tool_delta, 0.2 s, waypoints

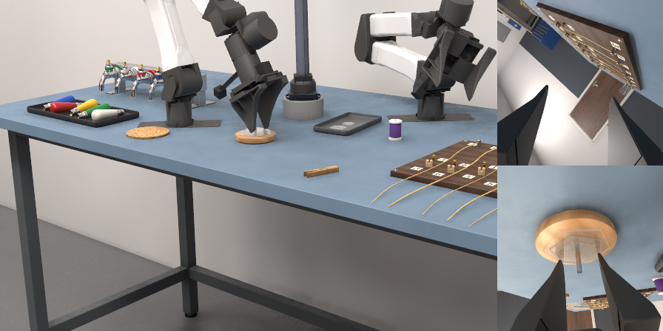R 8 428 1770, 36 87 -34, 68 0 74, 43. L 424 351 1727, -4 30 -95, 91 41 9, 75. Camera 461, -1 28 96, 100 3 0

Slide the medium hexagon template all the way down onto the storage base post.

R500500500500500500510 L500500500
